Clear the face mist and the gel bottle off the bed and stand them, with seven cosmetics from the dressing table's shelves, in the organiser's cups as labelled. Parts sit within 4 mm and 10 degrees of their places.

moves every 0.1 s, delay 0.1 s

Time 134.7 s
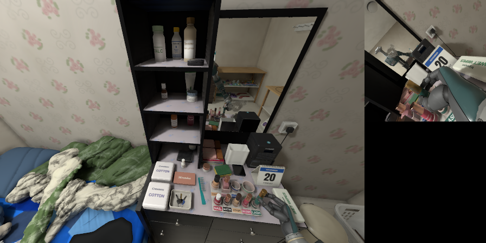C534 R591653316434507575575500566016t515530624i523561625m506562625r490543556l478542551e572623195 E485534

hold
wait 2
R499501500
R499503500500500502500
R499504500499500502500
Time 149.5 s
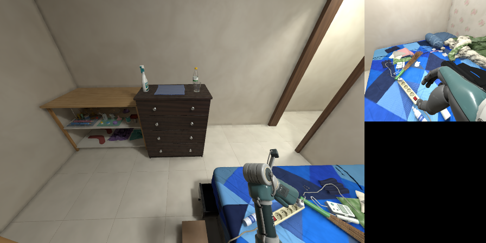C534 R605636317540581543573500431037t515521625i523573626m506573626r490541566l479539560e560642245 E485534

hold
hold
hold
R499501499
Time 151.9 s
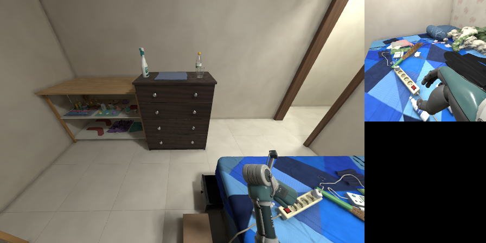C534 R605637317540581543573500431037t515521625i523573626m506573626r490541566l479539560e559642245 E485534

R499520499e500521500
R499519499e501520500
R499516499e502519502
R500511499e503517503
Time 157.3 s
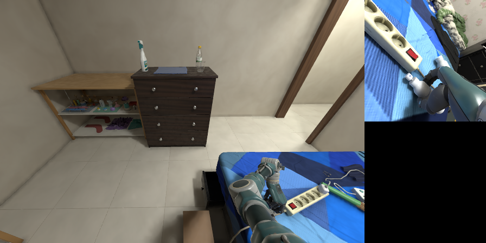C534 R618687323480598492534500406032t516526624i523573624m506572626r490541563l479539557e555617301 E485534

Rr500500497l500500498
R499499499r500500497l500500498
R499491499l500500498
R499480499r500501497l500501498
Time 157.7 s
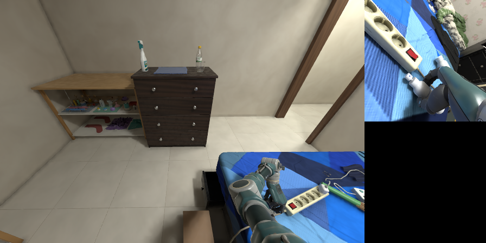C534 R618687323480598493534500406031t516525624i523572624m507571626r491540560l479539554e555617301 E485534

R499469500500499499500t500524492i500494499m498481493
R496462500501499498500t500521494i500495500m498483494l500501499
R487456502502497495500t500525492i499493499m499481493r499501498l500501499
R477452505504494491500t500528490i499491498m499479492
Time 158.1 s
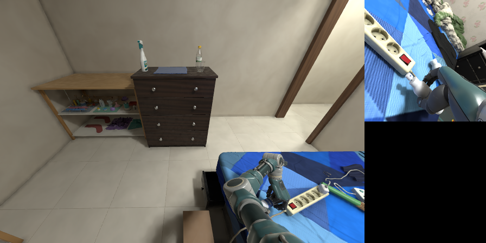C534 R618676323481598493535500406032t517525624i523573625m506571626r491541557l479540552e549617303 E485534

R468452508506492486500t501531488i499489497m499478491r499501499l500501499
R465454508508491483500t501531489r500501499
R463456508510489481500l500501500e453518474
R461457509512488480500t500531489e469529460
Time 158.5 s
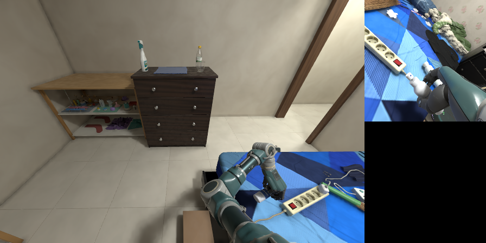C534 R606655327501600501546500411031t517525624i523572625m505571626r490542556l478541551e526619301 E485534

R461461509514488479500e483532453
R462464509515487480500e494530452
R464466508516487481500e505527454
R467468507517487481500e516525457
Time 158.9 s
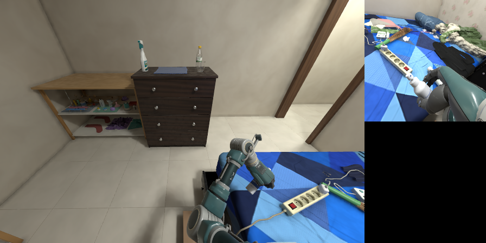C534 R591638333529593523562500422031t516525624i523572624m505570626r490543556l478542551e517632282 E485534

R470470507518486482500e527523460
R471471507520486483500e537519464
R473472507521486484500e535513469
R475473507521487485500e523509472
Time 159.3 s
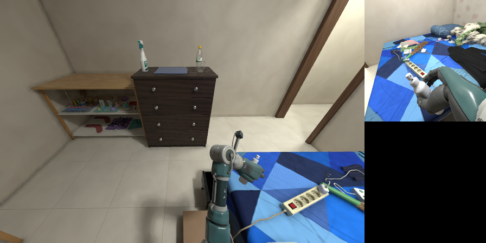C534 R577624337544572553577500436031t516525624i523572624m505570626r490543556l478542551e527642265 E485534

R476472507522487486500e516506475
R476470507522487487500e525504481
R476467508520488490500e530501494
R476466509517489492500e529498507
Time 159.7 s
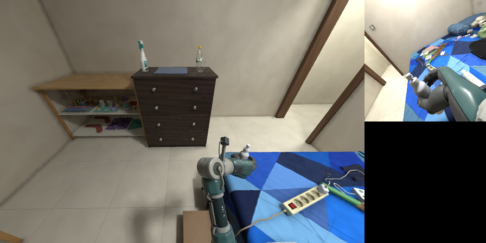C534 R567610342543541580588500453031t516525624i523572624m505570626r490543556l478542551e536645254 E485534

R480473507511493495500e522496515
R486481504e509496516
R493489501t499531489e501497510
R497496500501500500500e500500503
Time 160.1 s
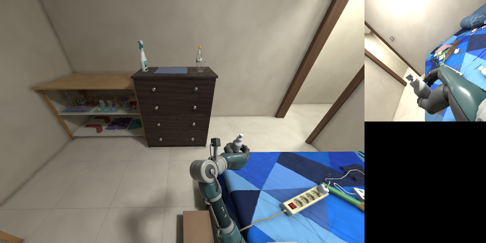C534 R558598346537524590593500462031t516525624i523572624m505570626r490543556l478542551e544643259 E485534

R500499499
hold
hold
hold
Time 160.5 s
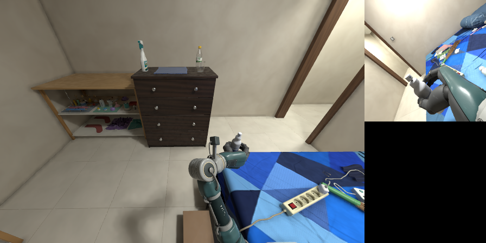C534 R557597346536523590593500462031t514525624i523572624m505571626r490543556l478542551e544643260 E485534

hold
R499500498
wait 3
R499497499
R499492499e500493500
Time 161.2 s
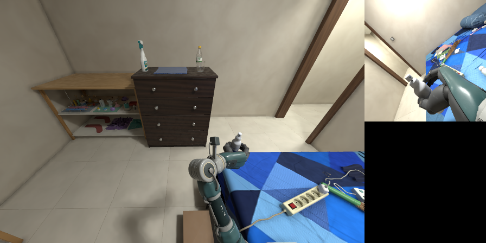C534 R557597346537523590593500462031t514525624i523572624m505571626r490543556l478542551e544643259 E485534

R500485499t502531489i499491498m500478491e501485499
R500478499e501480500
R499474499e499478503
R499473499e499478504
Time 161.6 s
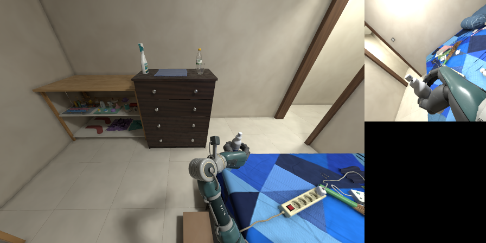C534 R557597346537523590593500462031t514525624i523572624m505571626r490543556l478542551e544644260 E485534

R499476499e500479501
R500478499e500479500
R499479499e501479499
R499479499e501479499
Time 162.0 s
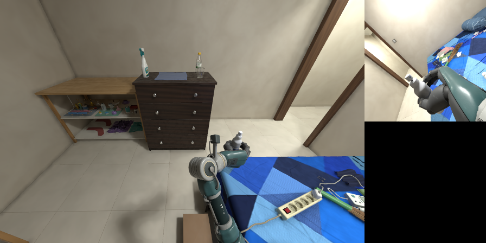C534 R557596346537523590593500462031t514525624i523572624m505571626r490543556l478542551e544644261 E485534

R499478498e501479499
R500478498e500479499
R499480499e501479498
R499485499e503480495
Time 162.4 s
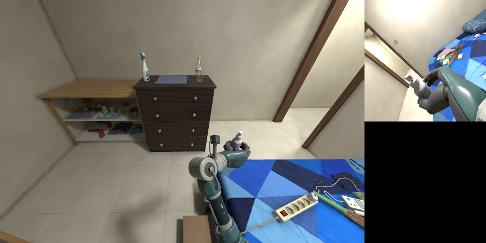C534 R557596346537523590593500462031t514525624i523572624m505571626r490543556l478542551e544644261 E485534

R499492499e503488496
Re501497499
hold
hold
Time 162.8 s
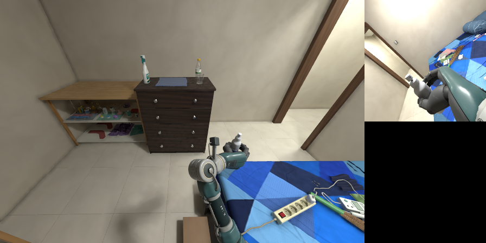C534 R557598346536523590593500462031t515525624i523572624m505571626r490543556l478542551e544643259 E485534

hold
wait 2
B499501496
B497502490
B496503485
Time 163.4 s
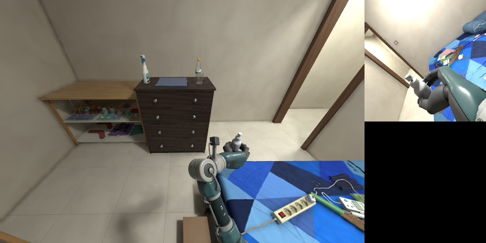C534 R557597346537523590593500462031t515525624i523572624m505571626r490543556l478542551e544643259 E485534

B495503481
B493503476
B492504472
B491505468
